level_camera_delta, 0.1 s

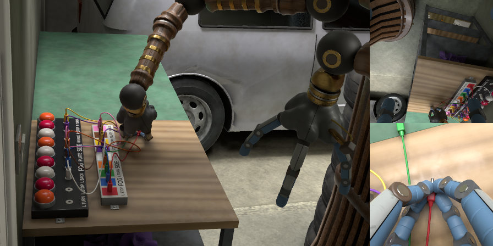R -77 860 1794, 6 72 70, 66 50 -57, 8, tips 0 -9 180, 13 1 181, 2 19 179, -21 -2 178. L 287 563 1050, -9 98 19, -35 15 -93, 195, tips 0 110 179, 110 0 179, 0 -110 179, -110 0 179. Base. Camera 885, 4 42 91, 100 -10 0

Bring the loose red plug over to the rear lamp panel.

R500498500497500500497t500495501i504498498m498497501r505503501 L500500500 B500500500
